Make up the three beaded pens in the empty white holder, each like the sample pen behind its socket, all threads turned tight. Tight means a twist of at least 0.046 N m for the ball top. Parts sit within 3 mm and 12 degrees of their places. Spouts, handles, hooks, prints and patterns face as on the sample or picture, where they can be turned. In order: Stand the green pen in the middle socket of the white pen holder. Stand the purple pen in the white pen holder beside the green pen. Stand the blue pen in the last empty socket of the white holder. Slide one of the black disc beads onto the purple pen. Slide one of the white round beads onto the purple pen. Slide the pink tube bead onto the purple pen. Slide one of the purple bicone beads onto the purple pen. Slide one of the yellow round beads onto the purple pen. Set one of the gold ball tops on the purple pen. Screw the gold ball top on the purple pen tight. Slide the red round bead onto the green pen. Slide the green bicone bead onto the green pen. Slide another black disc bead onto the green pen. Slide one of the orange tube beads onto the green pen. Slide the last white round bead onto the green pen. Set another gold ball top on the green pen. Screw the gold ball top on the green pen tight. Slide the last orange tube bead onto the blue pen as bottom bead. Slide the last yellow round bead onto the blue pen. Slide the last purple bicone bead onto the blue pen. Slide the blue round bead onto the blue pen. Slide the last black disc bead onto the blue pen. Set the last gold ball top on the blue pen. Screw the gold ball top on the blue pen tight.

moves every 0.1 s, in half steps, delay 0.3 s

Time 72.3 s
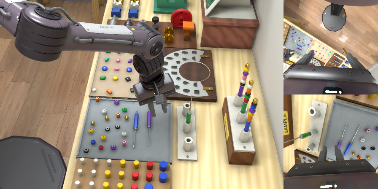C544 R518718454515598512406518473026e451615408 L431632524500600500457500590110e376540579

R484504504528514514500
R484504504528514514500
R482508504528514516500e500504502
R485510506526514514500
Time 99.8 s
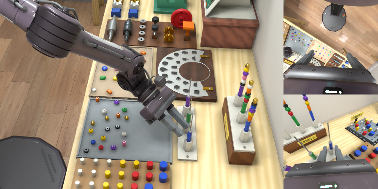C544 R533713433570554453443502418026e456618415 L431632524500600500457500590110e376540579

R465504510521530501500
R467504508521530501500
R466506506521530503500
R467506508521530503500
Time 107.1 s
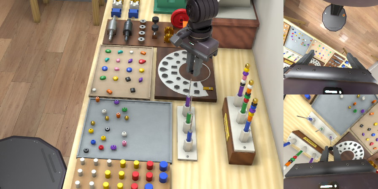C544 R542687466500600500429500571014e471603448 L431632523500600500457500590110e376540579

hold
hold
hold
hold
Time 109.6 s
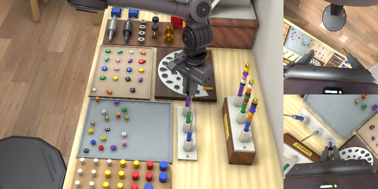C544 R541710466500600500429500571014e471615452 L431632524500600500457500590110e376540579

R494500501
hold
hold
hold
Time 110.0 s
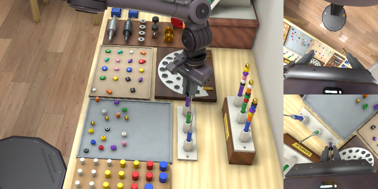C544 R542710466500600500429500571014e471615452 L431632524500600500457500590110e376540579

R494500499500500500511
hold
hold
hold
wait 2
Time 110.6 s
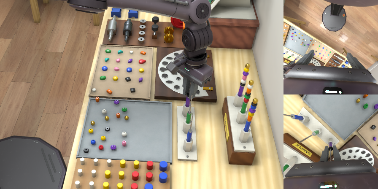C544 R542710466500600500429500571021e471615453 L431632524500600500457500590110e376540579

R492486500
R492470500
R494448501
R494422501
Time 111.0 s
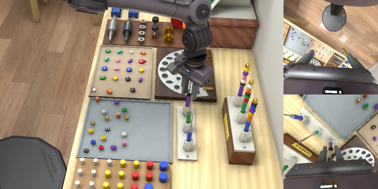C544 R542710466500600500429500571025e471614452 L431632524500600500457500590110e376540579

R483418496
R464440486
R443480476
R427520468
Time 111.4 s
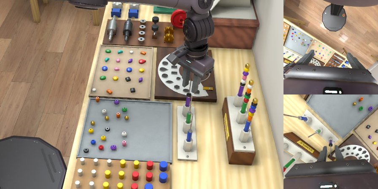C544 R541697466500600500429500571025e471606445 L431632524500600500457500590110e376540579

R420544465
R418550466e464514426
R418550466e464510434
R416548466e460512442
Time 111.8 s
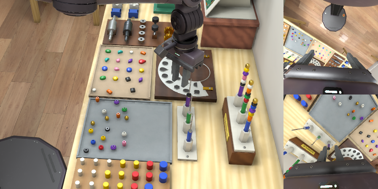C544 R528696459500600500429500571025e464605425 L431632524500600500457500590110e376540579

R416550466
R418550464
R422552463
R427554468
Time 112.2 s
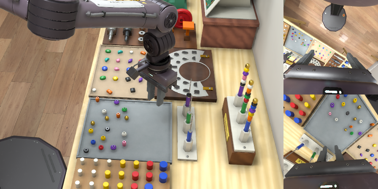C544 R511708452500600500429500571025e454608411 L431632524500600500457500590110e376540579

R443552476
R466542487
R485526497
R496510499
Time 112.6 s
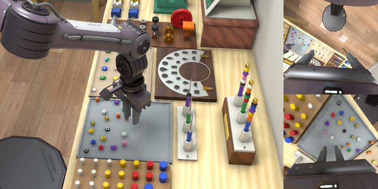C544 R494720444500600500429500571025e446611403 L431632524500600500457500590110e376540579

hold
hold
hold
hold
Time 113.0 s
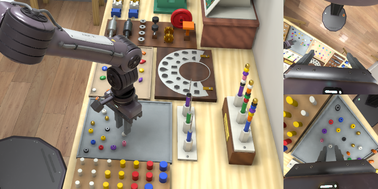C544 R492725443500600500429500571025e446612403 L431632524500600500457500590110e376540579

hold
hold
hold
hold
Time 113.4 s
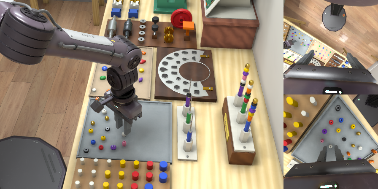C544 R492725443500600500429500571025e446612403 L431632524500600500457500590110e376540579

R499498502
R501498504
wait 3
R498512500
R498524500
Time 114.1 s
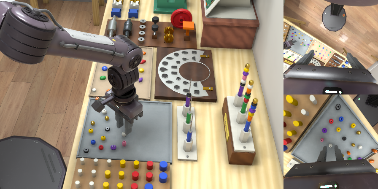C544 R492725443500600500429500571025e447612403 L431632524500600500457500590110e376540579

R498528500
R499526502
R499514502
hold
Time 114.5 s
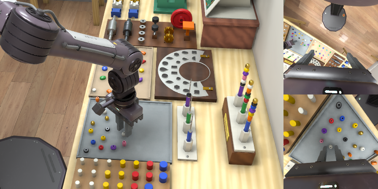C544 R492730443500600500429500571025e448613405 L431632524500600500457500590110e376540579

hold
R498498500500500498485
hold
hold
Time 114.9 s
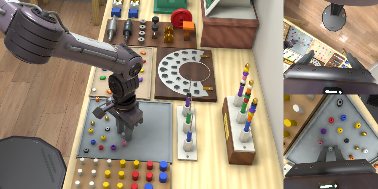C544 R492732443500600500429500571025e449614406 L431632524500600500457500590110e376540579

hold
hold
hold
hold
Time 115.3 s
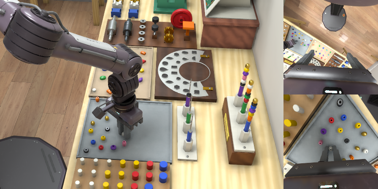C544 R492732443501600500429500571014e449614406 L431632524500600500457500590110e376540579

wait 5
R498482500
R500460502e497484495
R510436508
R524422517
R545424526
R562432535
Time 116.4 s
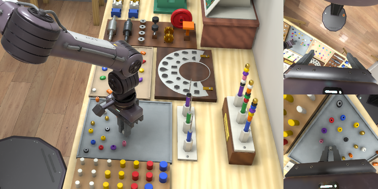C544 R493726443501600500429500571014e447611404 L431632524500600500457500590110e376540579

R569438539
R571438541
R569438539
R568436538e543478562
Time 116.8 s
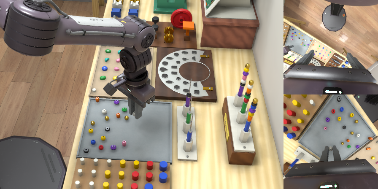C544 R504710449500600500429500571014e453608410 L431632524500600500457500590110e376540579

R566438538500500500500e543470570
R571440539e545468586
R576452536e544478599
R577468529
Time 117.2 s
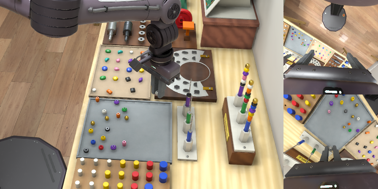C544 R521697458500600500429500571014e462603423 L431632524500600500457500590110e376540579

R562484520
R542494511
R517496502
hold
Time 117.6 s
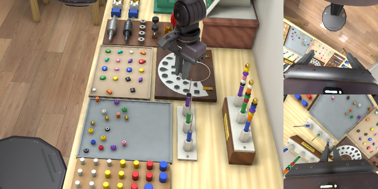C544 R539688466500600500429499570014e470601444 L431632524500600500457500590110e376539579

R493498497
hold
hold
hold
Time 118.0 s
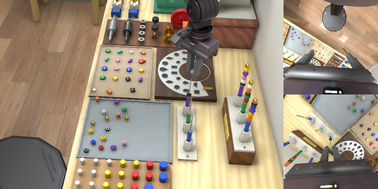C544 R542688466500600500429500571014e471602448 L431632524500600500457500590110e376539579

R496498501
hold
R491506498
R491516496
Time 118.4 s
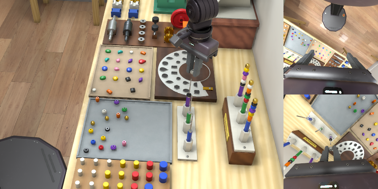C544 R542688466500600500429500571014e471602449 L431632524500600500457500590110e376539579

R491518498
R494516501
R495516503
R495516503
